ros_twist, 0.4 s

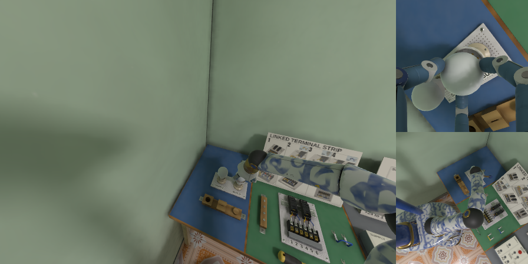R 490 289 119, 32 21 -92, -78 -50 -38, 49, tips 0 -32 146, 28 16 146, -29 16 146. Base. Camera 9 205 724, 63 50 -59, 62 -78 0

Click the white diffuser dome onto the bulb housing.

twist: {linear: {x: 0.005, y: -0.001, z: -0.018}, angular: {x: 0.00, y: 0.00, z: 0.00}}
gripper: {position: 0.034}
thumb: {thumb_x: 0.000, thumb_y: 0.010, thumb_z: -0.005}
index: {index_x: -0.010, index_y: -0.008, index_z: -0.005}
middle: {middle_x: 0.012, middle_y: -0.007, middle_z: -0.008}
cmd_vel: {linear: {x: 0.000, y: 0.000}, angular: {z: 0.000}}
